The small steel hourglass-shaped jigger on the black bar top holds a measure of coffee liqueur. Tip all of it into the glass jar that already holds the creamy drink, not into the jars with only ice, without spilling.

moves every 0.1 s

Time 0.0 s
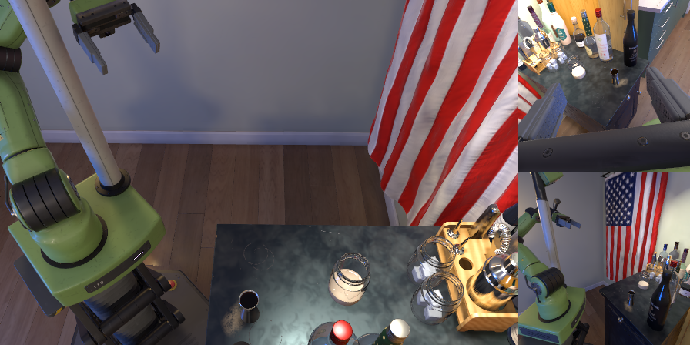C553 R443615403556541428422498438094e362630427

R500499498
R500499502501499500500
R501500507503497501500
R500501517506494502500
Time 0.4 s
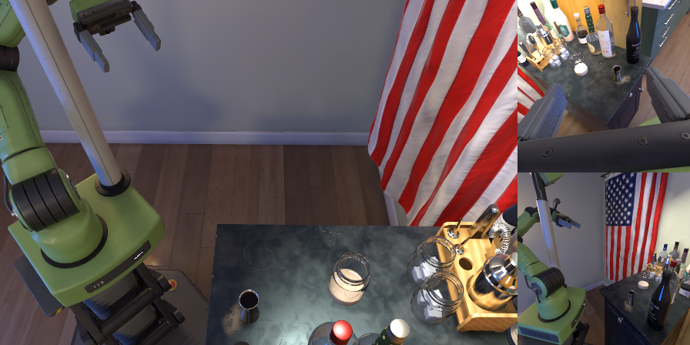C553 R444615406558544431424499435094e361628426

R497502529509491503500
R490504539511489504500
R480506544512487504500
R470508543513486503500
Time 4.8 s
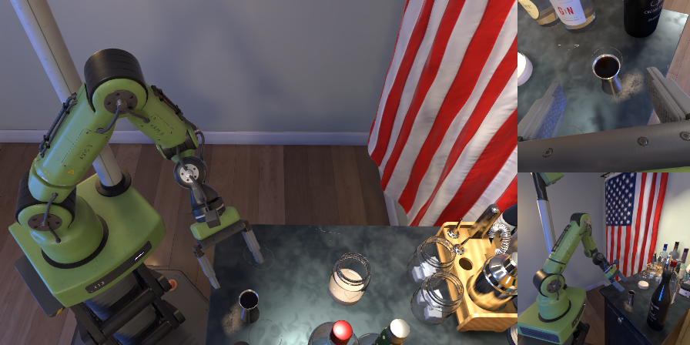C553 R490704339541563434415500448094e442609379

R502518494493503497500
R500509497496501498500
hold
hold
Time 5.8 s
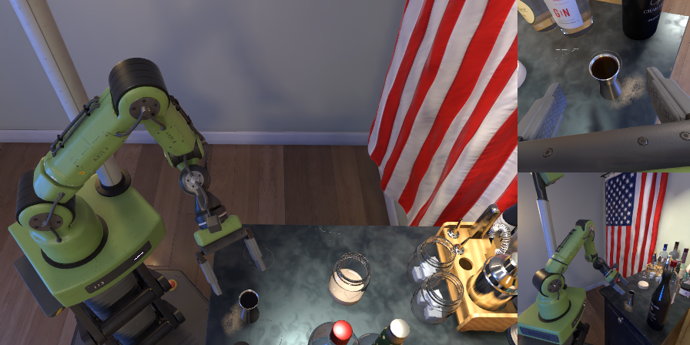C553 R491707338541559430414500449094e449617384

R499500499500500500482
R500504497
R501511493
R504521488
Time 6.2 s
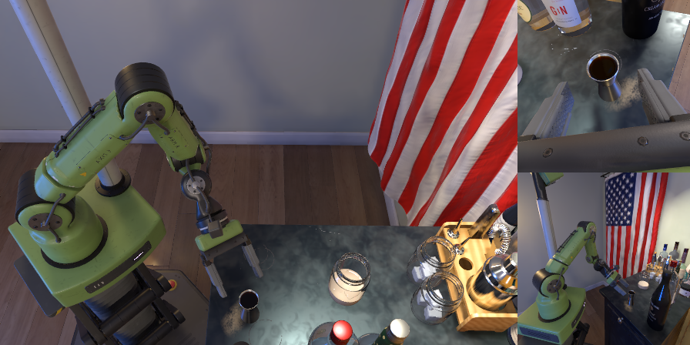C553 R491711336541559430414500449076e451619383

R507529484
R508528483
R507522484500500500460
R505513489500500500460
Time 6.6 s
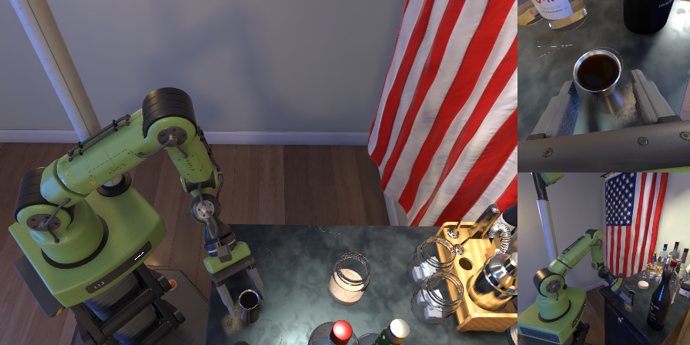C553 R495722329540559430414500450055e460629380

R503507493500500499460
R500502497500500499460
R499500499500500500467
hold
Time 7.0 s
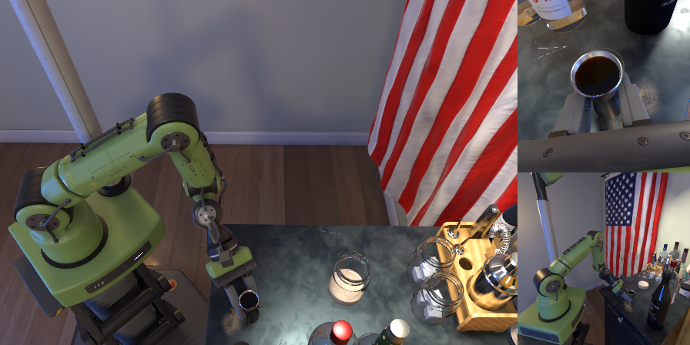C553 R496724328541559430414500450032e462632379

hold
hold
hold
hold
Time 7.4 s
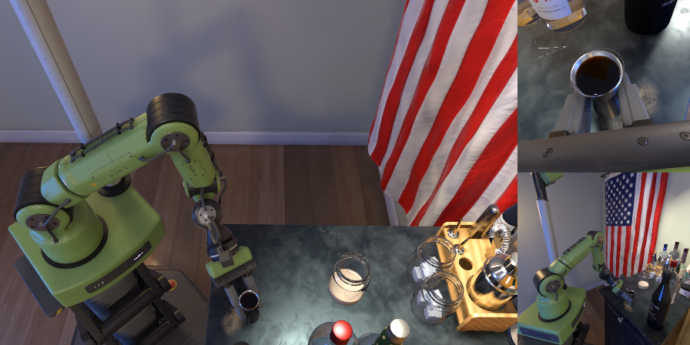C553 R496724328541559430414500450032e462632379

hold
hold
R499496500
R499492500
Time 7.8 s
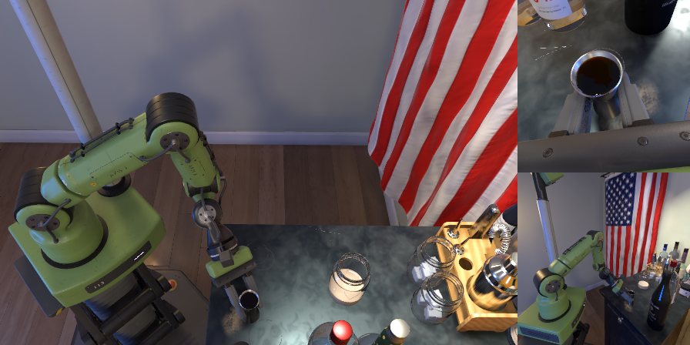C553 R496723328541559430414500449032e461631379

R500483500
R501476501
R506467503500499500500
R511462505500498500500
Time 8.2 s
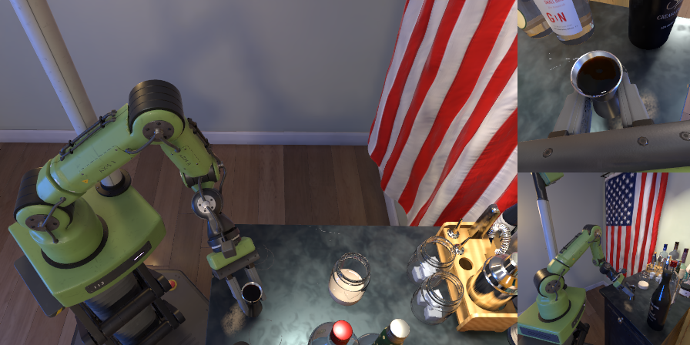C553 R498712329541559431414500449032e456623377

R520460508500496499500
R527461510500494499500
R534466512500493500500
R538470514500493500500
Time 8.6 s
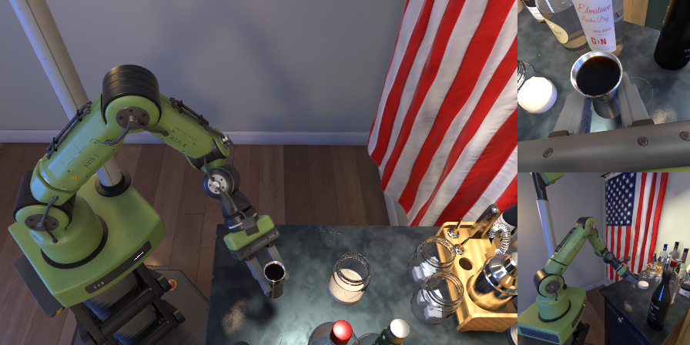C553 R511697333547559434419500442032e448614375

R541476516500493499500
R544480517500492499500
R545486517500492499500
R545489517499493499500
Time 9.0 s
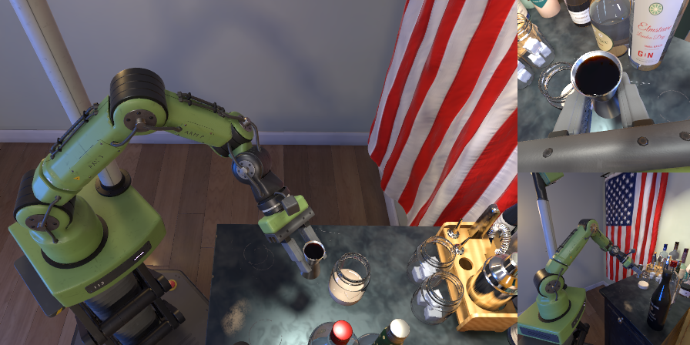C553 R530690340554559440425500434032e450616376

R543492516499494499500
R539495515500495499500
R531497512
R524498510500498500500
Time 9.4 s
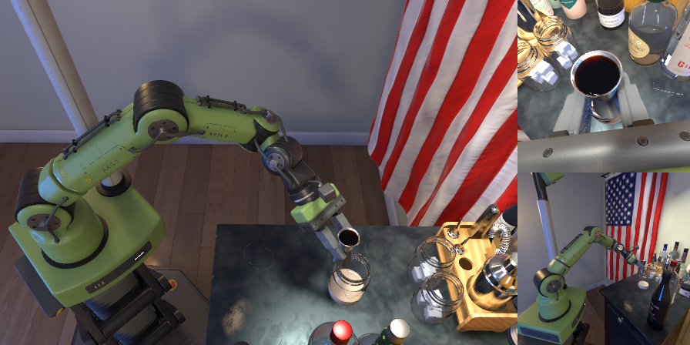C553 R546689346557559443429500430032e457625380

R516499507
R509499504
R502499501500500499500
R499498500
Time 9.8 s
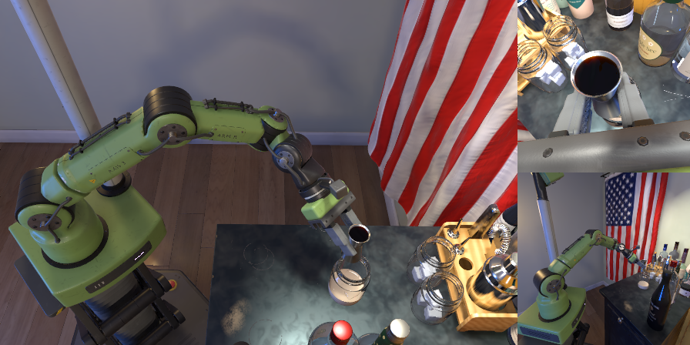C553 R550689348557559443430500429032e460630381

hold
hold
hold
hold
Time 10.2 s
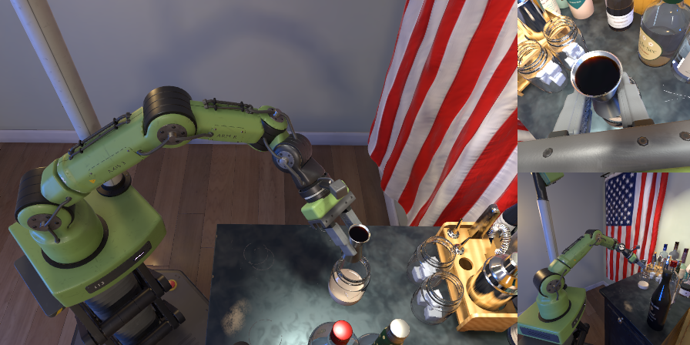C553 R550689348557559443430500429032e460630381

hold
R497498501
hold
hold
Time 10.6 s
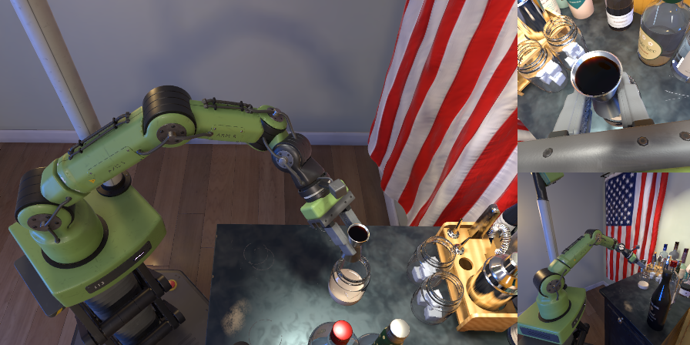C553 R550689348557559443430500429032e460629381

hold
hold
hold
hold
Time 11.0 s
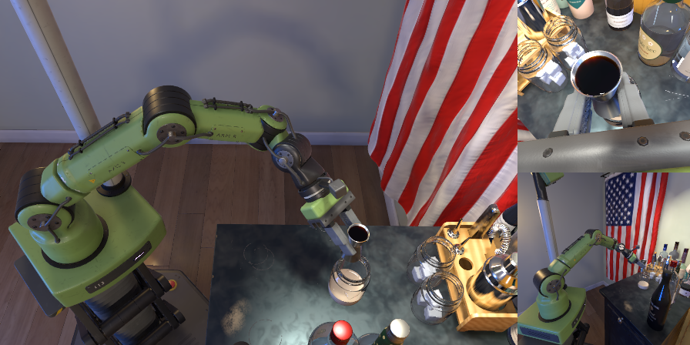C553 R550689348557559443430500429032e460629381

hold
R498497500504500501500
R498497501511500502500
R498495503521500505500
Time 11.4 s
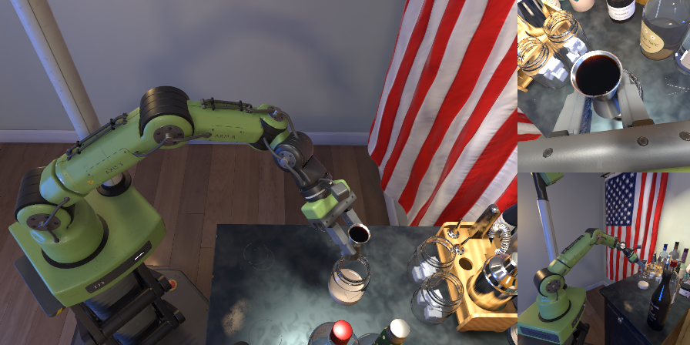C553 R550688348556564447429504429032e459628379

R497494506529500507500
R496497510533502507500
R496505514535505507500
R498514519537509506500
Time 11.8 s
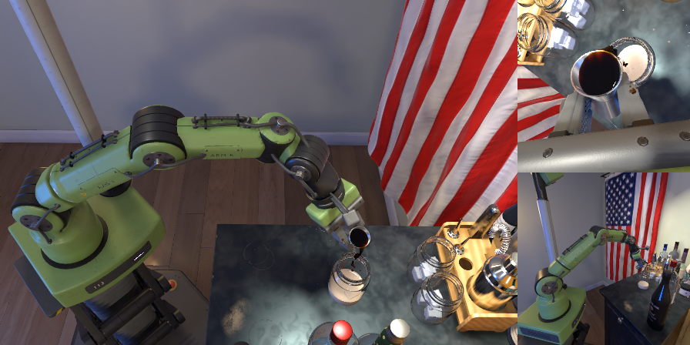C553 R549689353546587485424530442032e459626365

R502518519537514504500
R506513514537518502500
R508505507538520500500
R509498502538521497500
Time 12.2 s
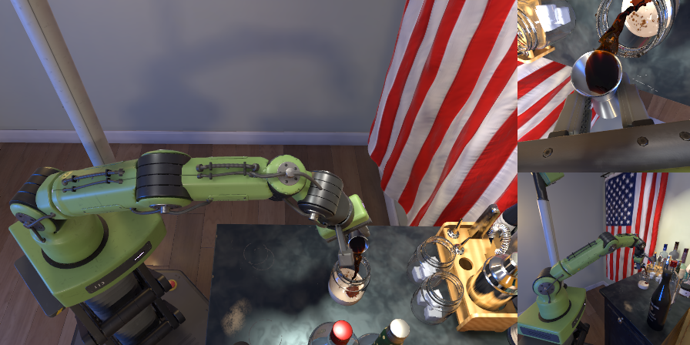C553 R553694358545587521414548487032e462634349

R509494498537521494500
R507492495534520492500e486519445
R505491493531518490500
R503492492525515490500
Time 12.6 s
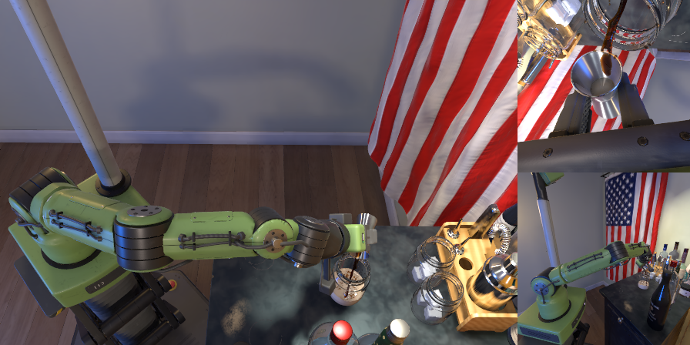C553 R556692356563564543423553535032e456641327

R500493494519511492500
R499495496513506494500
R499497498508503496500
R499499499504502498500
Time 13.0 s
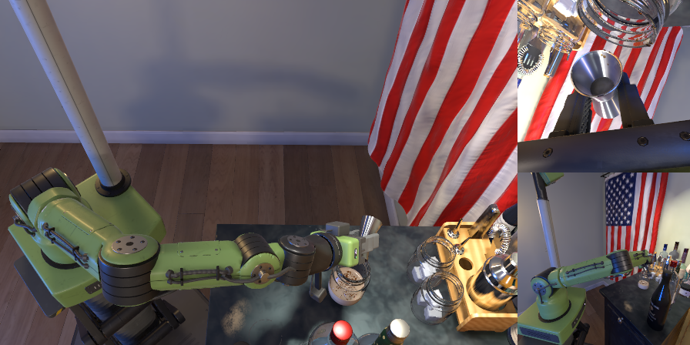C553 R556691354572552547430551550032e452647317

R498499500
hold
hold
hold
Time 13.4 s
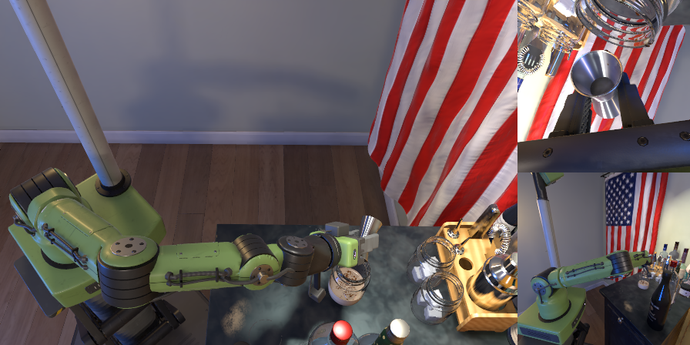C553 R556691354572551547431551551032e451647316

R498501502495497502500
R497503504489494505500
R496505508480489508500
R494507510472484510500
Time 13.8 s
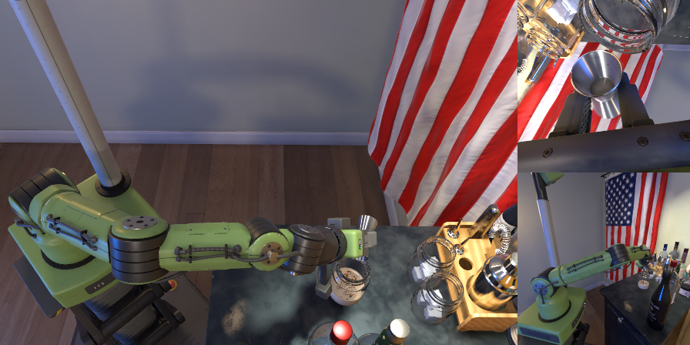C553 R556693356564563544423553535032e455643323

R491505509466480510500
R488502506462478509500
R486498501460478505500
R486493496460478502500
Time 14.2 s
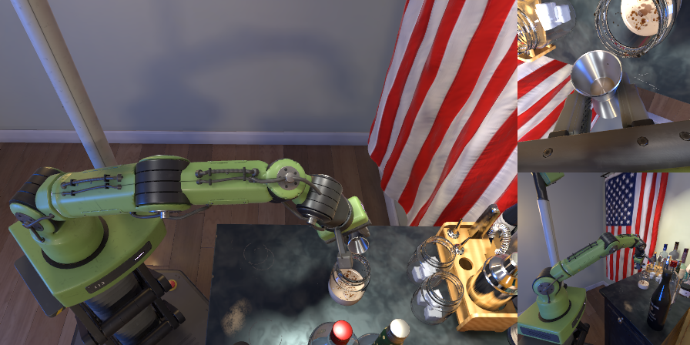C553 R551695358544589515415546475032e462634347

R485485487459479499500
R485478480458482496500
R481481475457488494500
R476487473458494493500e483477533
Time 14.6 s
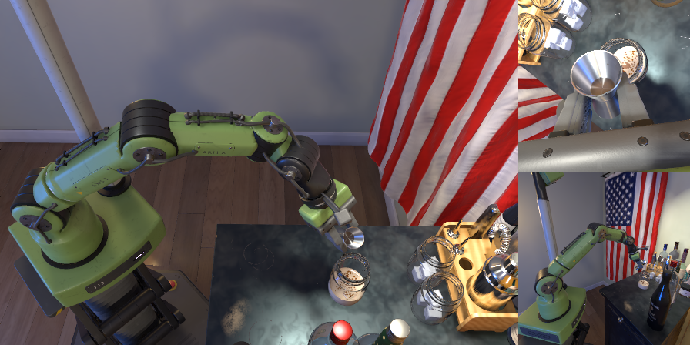C553 R546688351549584478427526437032e456622364

R467496474463500493500e486485527
R460503475469503494500
R453508477478505496500
R449511479487507498500
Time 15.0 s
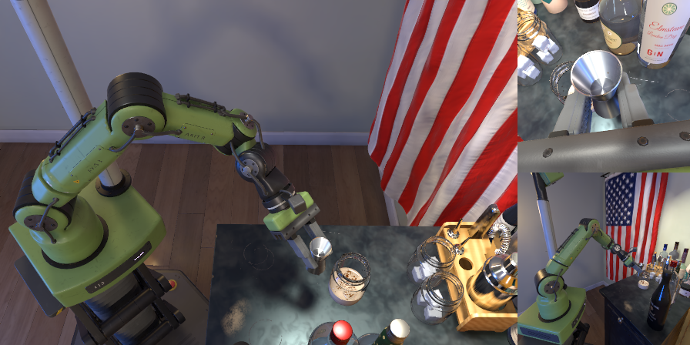C553 R531689341554562444426503432032e450616373

R448515480494508499500
R450518481498509500500
R453524482499509500500
R456529484500508500500
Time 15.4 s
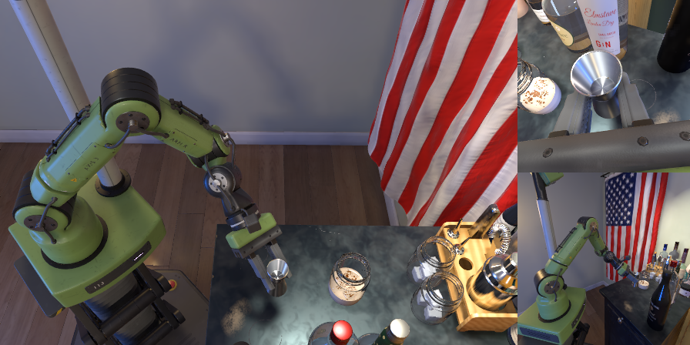C553 R508699332547558433418500443032e448614374

R462535487500507501500
R468539489500506501500
R478539492500504500500
R486535495500502500500
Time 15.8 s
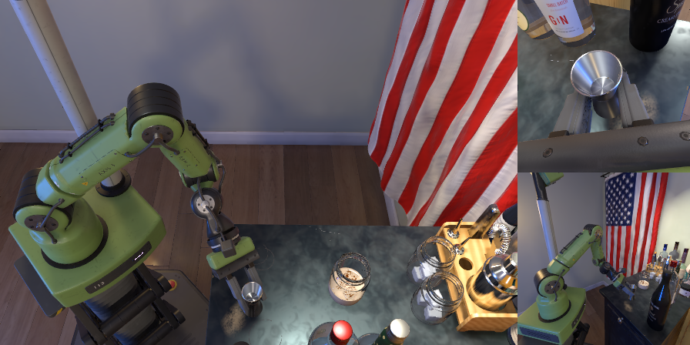C553 R497715328541558430414500449032e456623375

R492527498
R495519499
R497511500
R498505500
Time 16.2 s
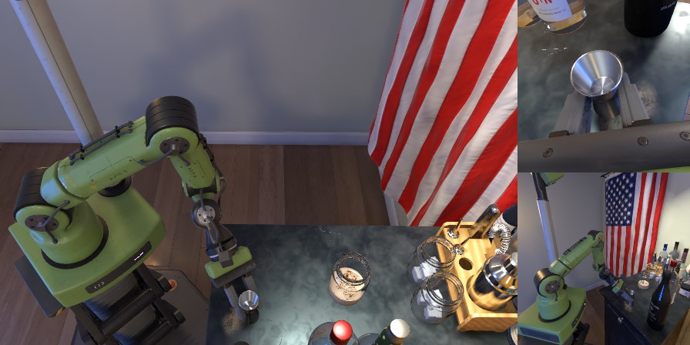C553 R496723328541558430414499449032e462631377

hold
R499499500
hold
hold
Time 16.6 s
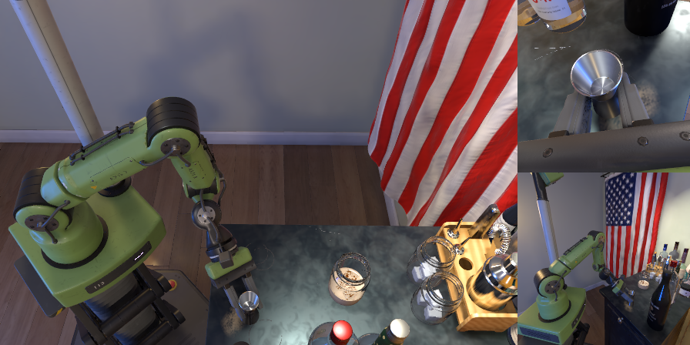C553 R496723327541558430414499449032e462632377

R499499501500501500523
hold
hold
hold
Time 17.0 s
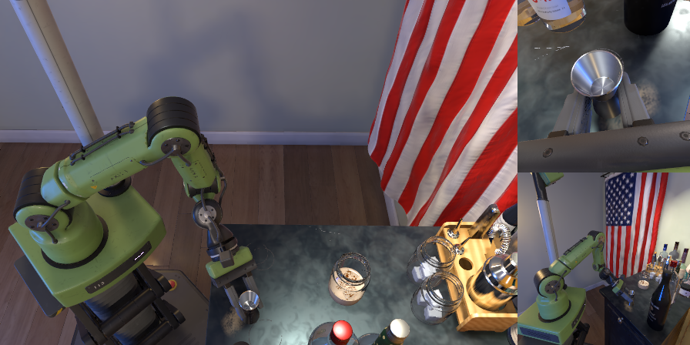C553 R496724328540558430414499450033e462632377

hold
hold
hold
hold
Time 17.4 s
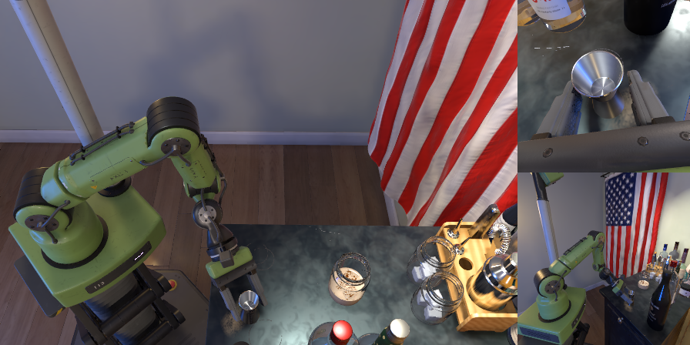C553 R496724328540559430414499450055e462632377

R497497501500500500539
R496493504
R493486510
R489477516
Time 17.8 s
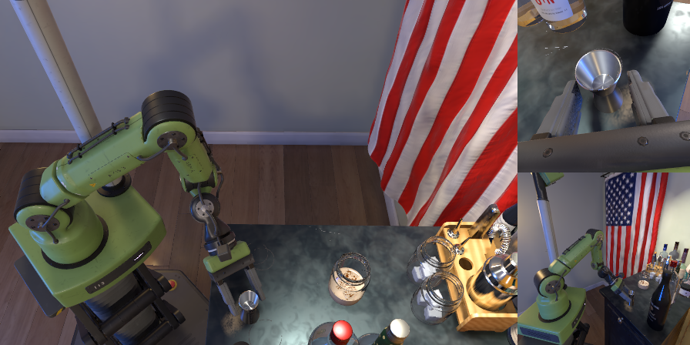C553 R494720331540559430414499450062e460629378

R487468520
R487461521
R487457519
R489456517
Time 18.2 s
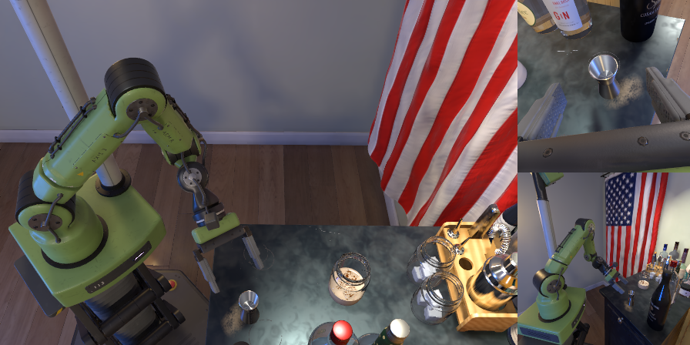C553 R490706338541559430414499449094e448616382

R491462513500500500500
R494473509
R496485504
R498493501
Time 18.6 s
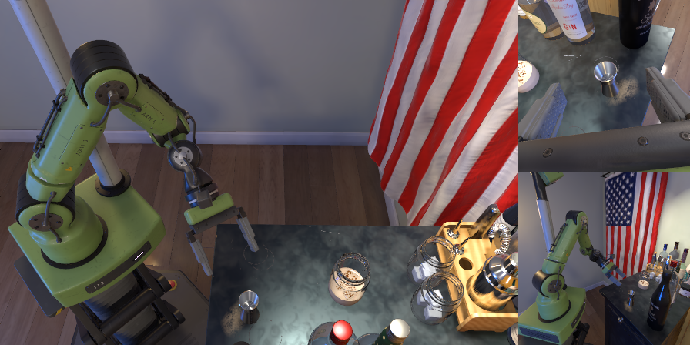C553 R487694343541559430414499449094e438607382

hold
hold
hold
R499499500
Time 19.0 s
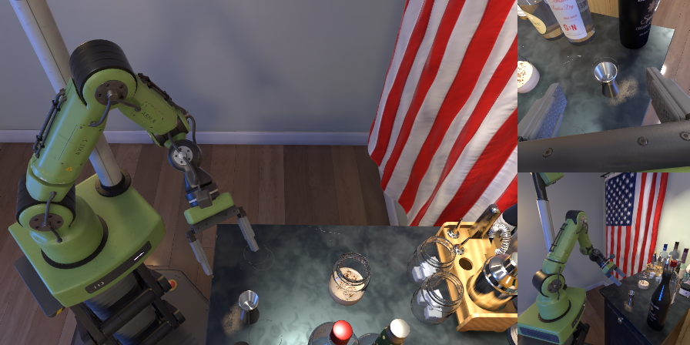C553 R487693342541559430414499449094e437607382

hold
R500500500
hold
hold
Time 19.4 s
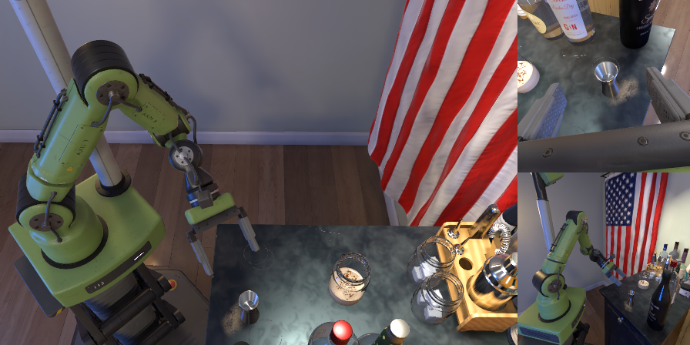C553 R487694343541559430414499449094e438607382

hold
hold
hold
hold
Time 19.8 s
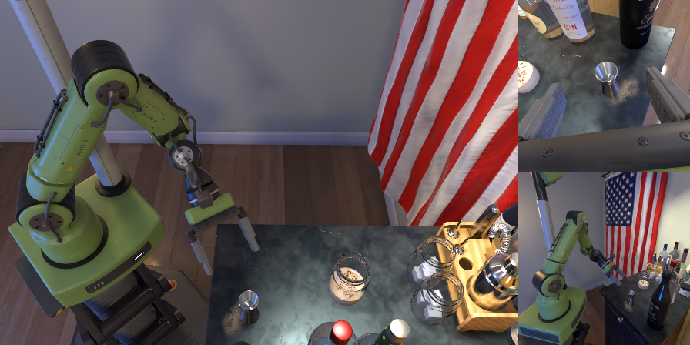C553 R487694343541559430414499449094e438607382

hold
hold
hold
hold
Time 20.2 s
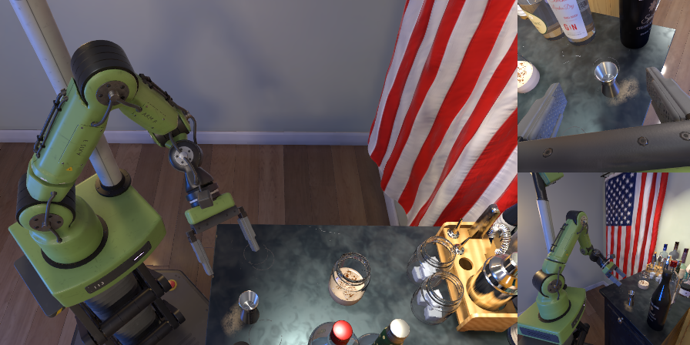C553 R487694343541559430414499449094e438607382

hold
hold
hold
hold
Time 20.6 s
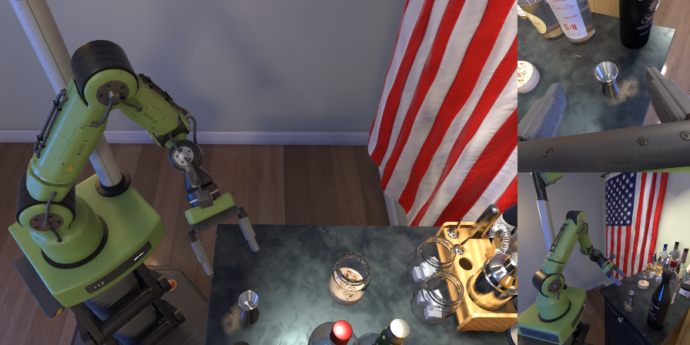C553 R487694343541559430414499449094e438607382

done
